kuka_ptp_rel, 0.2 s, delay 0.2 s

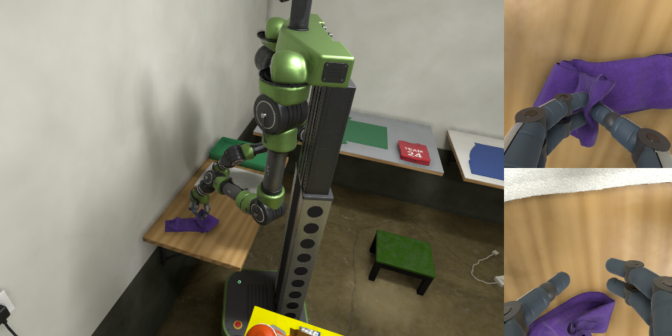R joints -20 -36 117 -32 -52 -126, 279 -198 916, 0 0 -100, -94 34 0, 38, tips 0 -28 146, 12 27 147, -12 27 146. L joints -51 -6 88 -32 -55 -126, 362 -50 872, 0 0 -100, 99 -15 0, 1, tips 0 11 146, 12 -7 147, -12 -7 147. Torso joints 815. Base. Camera 191 1087 1959, -4 -82 -57, -100 0 7

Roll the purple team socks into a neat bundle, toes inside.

L: PTP_REL {A1 0.47, A2 1.44, A3 -3.73, A4 -1.49, A5 1.81, A6 2.16}
L: GRIP(0.0)
